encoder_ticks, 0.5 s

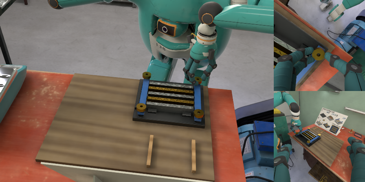R joints 21 66 95 144 -45 86 -88, 247 -266 317, 63 71 -32, 78 -58 23, 126, tips 0 -75 146, 12 74 147, -12 74 147. L joints 124 76 -79 143 -77 82 -127, 330 151 65, 0 0 -100, -75 66 0, 22, tips 0 20 144, 12 -21 146, -12 -17 146. Torso joints 349. Base. Camera 1238 272 725, -73 -27 -63, -38 93 3
2288,2799,3126,3682,1538,3023,1046,126,0,-75,146,12,74,147,-12,74,147,3455,2907,1153,3674,1175,2983,601,22,0,20,144,12,-21,146,-12,-17,146,349,0,0,2048

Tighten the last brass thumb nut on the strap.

2288,2799,3126,3682,1538,3023,1046,126,0,-75,146,12,74,147,-12,74,147,3493,2915,1192,3661,1246,3014,585,24,0,21,144,12,-21,146,-12,-18,146,349,0,0,2048
